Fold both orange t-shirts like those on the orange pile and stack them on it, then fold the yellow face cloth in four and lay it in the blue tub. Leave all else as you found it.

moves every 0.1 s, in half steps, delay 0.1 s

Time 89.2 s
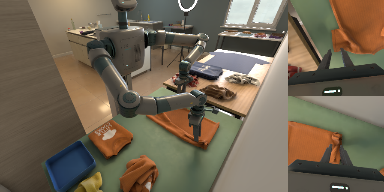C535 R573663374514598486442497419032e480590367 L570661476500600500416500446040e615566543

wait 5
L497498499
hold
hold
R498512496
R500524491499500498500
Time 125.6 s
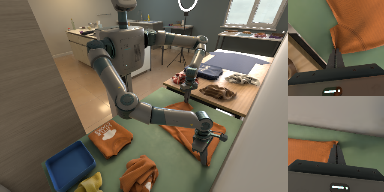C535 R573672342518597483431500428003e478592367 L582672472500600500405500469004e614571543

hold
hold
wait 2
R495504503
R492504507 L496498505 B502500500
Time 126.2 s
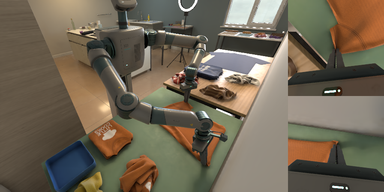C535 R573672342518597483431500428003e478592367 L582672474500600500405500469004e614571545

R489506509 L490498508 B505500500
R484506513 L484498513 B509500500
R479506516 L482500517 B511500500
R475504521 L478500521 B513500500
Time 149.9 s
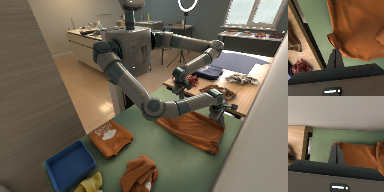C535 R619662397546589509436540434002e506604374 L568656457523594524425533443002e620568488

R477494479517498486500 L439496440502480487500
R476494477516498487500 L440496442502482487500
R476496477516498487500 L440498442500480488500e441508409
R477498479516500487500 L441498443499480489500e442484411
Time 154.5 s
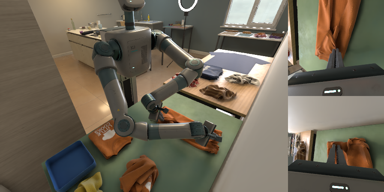C535 R603668380567565535454574452015e473621363 L527666417535586537469547418010e570580436

hold
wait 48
R488486495 L491486491
R473472488498500501500e479484478 L481470483498500501500
R453456480494500506500 L479452482496506505500
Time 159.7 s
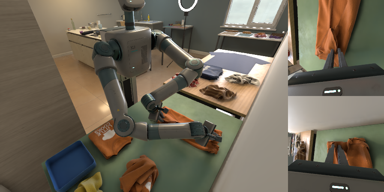C535 R603667380567565535454574452014e473621363 L526665416535586537469547418015e570579435

R438444479489500513500 L484440491492512511500
R427438483482500521500 L495434507490520519500
R421436489476498527500 L504432520488526525500e570454532
R416438496473498529500 L513436532488528527500e580456542
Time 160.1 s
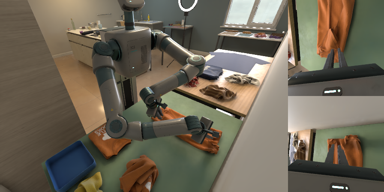C535 R593659376563572531449568447014e467615357 L523656415531590531460542418015e572574435

R411440501472498532500 L517442539488528527500e584456549
R406448508472498532500 L519450542488528527500e587470559
R406454511474496532526 L522460545489528526524
R406464515478494530500 L526470543490526524500
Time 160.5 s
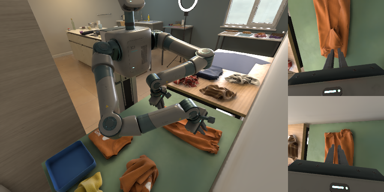C535 R579650376550584519440550438014e463605349 L526647420521596520442528424019e585567442

R406472515481494529500 L530482543490522519500
R403480519486492528500 L535490542490518515500
R402484522489492526500 L539494545491514512500
R400486526492490527500 L542494548491512512500
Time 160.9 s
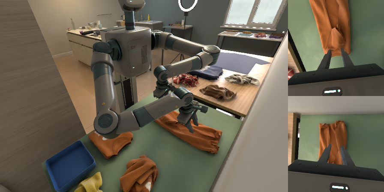C535 R564646378536593511435534432040e461598345 L531644426513598512430517430039e597566453

R400488530494490526500 L547494552491512512500
R397488532494490526500e483474486 L552496556491512512500
R395490537494490526500e483476486 L553496560491512509500
R392492541494490526500 L555496563491512509500
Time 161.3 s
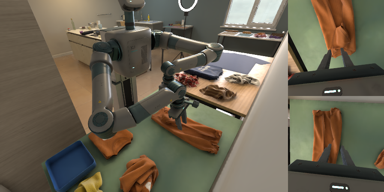C535 R548644382523597509435522427040e457595343 L539644434507600506425509434039e608566466

R393494543494490526500 L556496565491512509500
R406496541496490523500 L552498558491510509500
R421496535497492520500 L543498549493508508500
R449498524 L527500533
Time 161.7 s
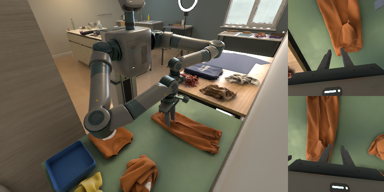C535 R533643388511599507437512423040e454592341 L547643444502600500421502439039e618566483

L514498517
hold
hold
hold
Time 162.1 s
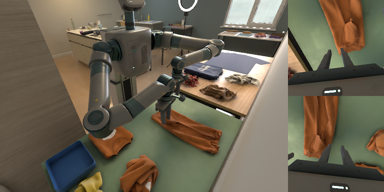C535 R528643390506600506437509422040e454592341 L550643446500600499420499440039e621566492

hold
R495498507498492501492 L499500503500508500492
R489498513498482501500 L499500503500516500500
R484500520498470501500 L497500504500528500500e498490496
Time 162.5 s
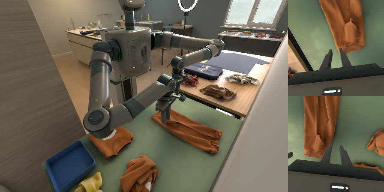C535 R528643391506600506439509421032e454592341 L550643446500600500419500442032e621566492

R480500525497462499500 L496502505500536500500
R478504530496456500500 L492504507500542500500
R475504534496454500500 L491506509500544500500
R476506536496452502500 L490506510500544500500
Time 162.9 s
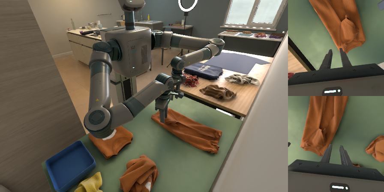C535 R525644394505600506456507410032e454591341 L550644447500600500409500458031e621565491

R477508538496452502500 L490508510500544500500
R477510538496452502500 L488510511500544500500
R478512539496452502500 L485512510500544500500
R477514540496452502500 L483512511500544500500
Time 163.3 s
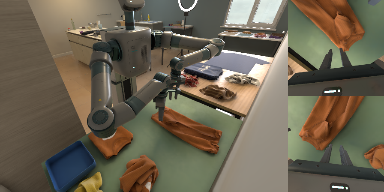C535 R521645400503600504481505402032e457592342 L548646448500600500402500482031e621565490

R478514542498452501500 L483514511499546498500
R476516543497452499500 L483516514499546498500
R479516544497452499500 L484518516502544499500
R477518545496452500500 L483518514500544500500e492502486
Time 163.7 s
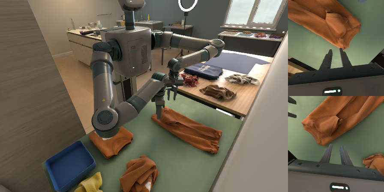C535 R518648406501600503508503400032e460593343 L546648450500600499400500507031e620566488

R478520547496452502500 L483520514502544499500
R478522547496452502500 L481522515500544500500
R478524547496452502500 L479522516500544500500
R478524547496454500500 L479524516500544500500
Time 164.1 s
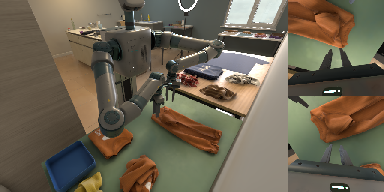C535 R514651413500600501534501406032e464596345 L543652452500600500405500531031e619567485

R477526549497452499500 L476526515500546500500
R476534556498452501500 L470534516500546500500
R476542559500452500500 L466542517500546500500
R479554553500458500500 L468554516500542500500
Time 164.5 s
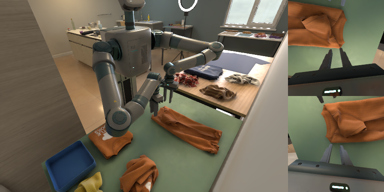C535 R511656421500600500557500418032e469599348 L539656454500600500415500553031e617569482

R486564540500464500500 L474564510500536500500
R490568524500476500500 L485568506500524500500
R495562512 L491564505500514500500
R497542504 L496544502
